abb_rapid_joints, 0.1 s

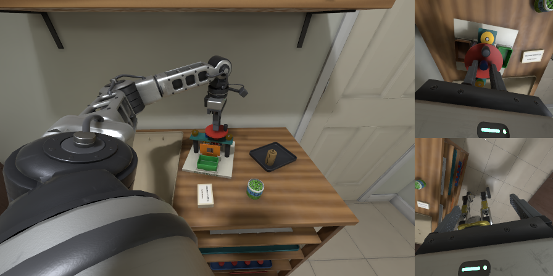R joints 138 45 -107 108 -54 97 -120, 361 -181 365, 0 0 -100, 0 -100 0, 110. L joints 67 73 -58 88 -97 99 -41, 431 463 171, 0 0 -100, -79 -61 0, 27. Torso joints 451. Base. Head 53 37. Camera 92 70 499, 48 64 -60, 80 -60 0
T_ROB_R: MoveAbsJ [137.6,45.0,-107.2,108.0,-53.6,97.1,-119.8], vmax, fine, tool0;
T_ROB_R: g_MoveTo 110.0;
T_ROB_L: MoveAbsJ [66.9,73.2,-58.0,87.6,-97.0,99.4,-40.7], vmax, fine, tool0;
T_ROB_L: g_MoveTo 27.0;
Set_torso [451.4];
Set_base [0.0,0.0,0.0];
Set_head [53.3,37.1];

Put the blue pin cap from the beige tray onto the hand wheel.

T_ROB_L: MoveAbsJ [69.1,73.1,-56.9,88.4,-96.4,102.8,-39.9], vmax, fine, tool0;
Set_head [53.2,37.1];
